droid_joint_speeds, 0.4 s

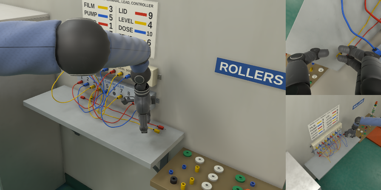R joints 97 48 -113 83 -60 2 83, 921 -419 62, 22 7 -97, 70 68 21, 23, tips 0 -23 158, 15 22 160, -15 22 160. Torso joints 721. Base. Camera 162 -1105 697, 66 61 -43, 70 -72 5

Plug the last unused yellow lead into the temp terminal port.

[-0.15, -0.07, 0.11, -0.13, -0.07, -0.19, 0.60, 0.85, 0.000, 0.000, 0.000, 0.000, 0.000, 0.000, 0.000, 0.000, 0.000, 0.035, 0.000, 0.000, 0.000]
